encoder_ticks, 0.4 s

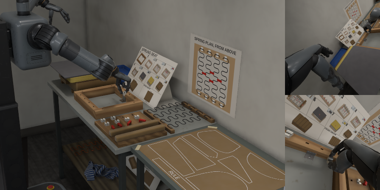R joints 46 39 -76 99 17 -79 100, 572 -87 72, 0 -1 -100, 94 -35 0, 5, tips 15 32 123, 25 62 124, 6 45 64, -13 42 57. L joints -5 55 48 117 89 -95 -22, 431 489 392, 16 -7 -98, -86 49 -18, 96, tips 17 13 122, 29 -106 123, 6 -107 125, -18 -107 121. Torso joints 758. Base. Camera -582 -1996 960, 52 77 -38, 83 -56 1
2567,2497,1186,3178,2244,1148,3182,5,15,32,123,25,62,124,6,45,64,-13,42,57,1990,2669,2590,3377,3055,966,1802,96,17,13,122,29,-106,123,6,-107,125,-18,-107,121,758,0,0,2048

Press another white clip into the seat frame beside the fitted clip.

2649,2323,1175,2966,2279,1170,3166,0,23,57,113,23,37,113,6,45,64,-14,43,56,1990,2669,2590,3377,3056,966,1802,96,17,13,122,29,-106,123,6,-107,125,-18,-107,121,759,0,0,2048
